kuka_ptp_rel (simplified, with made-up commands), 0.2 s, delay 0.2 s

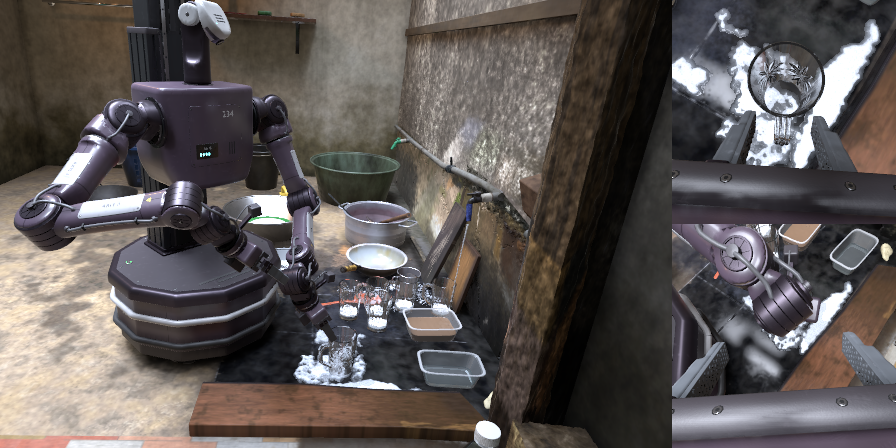R joints 34 50 -39 112 -70 1 -134, 432 -69 392, 6 71 -71, 100 -8 0, 110. L joints 24 11 -54 73 -15 -94 -47, 472 109 156, 16 47 -87, 94 -33 0, 53. Torso joints 195. Camera 1195 -700 895, -62 70 -36, 74 68 6

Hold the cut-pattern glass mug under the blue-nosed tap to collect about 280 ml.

L: PTP_REL {A1 0.46, A2 -0.65, A3 -1.33, A4 -2.48, A5 0.47, A6 1.73, A7 0.71}
